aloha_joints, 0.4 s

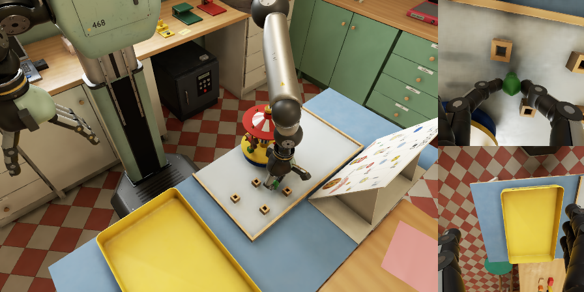R joints 145 54 -129 125 -80 29 62, 425 -298 396, 0 0 -100, 0 100 0, 126, tips 0 -75 145, 23 74 147, 0 74 147, -23 74 147. L joints 84 17 -124 58 -56 13 -128, 629 195 42, 0 0 -100, 9 -100 0, 19, tips 0 20 145, 23 -95 135, 0 -17 146, -23 -96 135. Torso joints 796. Base. Camera 913 -256 811, -52 40 -76, 62 78 -2
[1.472, 0.292, -2.169, 1.019, -0.971, 0.227, -2.227, 0.15, 0.000, 0.020, 0.145, 0.023, -0.095, 0.135, 0.000, -0.017, 0.146, -0.023, -0.096, 0.135, 2.536, 0.939, -2.250, 2.175, -1.404, 0.510, 1.091, 1.00, 0.000, -0.075, 0.145, 0.023, 0.074, 0.147, 0.000, 0.074, 0.147, -0.023, 0.074, 0.147, 0.796, 0.000, 0.000, 0.000]

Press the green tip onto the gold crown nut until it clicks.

[1.517, 0.318, -2.155, 1.079, -1.003, 0.223, -2.212, 0.04, 0.000, 0.014, 0.143, 0.023, -0.085, 0.142, 0.000, -0.007, 0.143, -0.023, -0.088, 0.139, 2.536, 0.939, -2.250, 2.175, -1.404, 0.510, 1.090, 1.00, 0.000, -0.075, 0.145, 0.023, 0.074, 0.147, 0.000, 0.074, 0.147, -0.023, 0.074, 0.147, 0.796, 0.000, 0.000, 0.000]
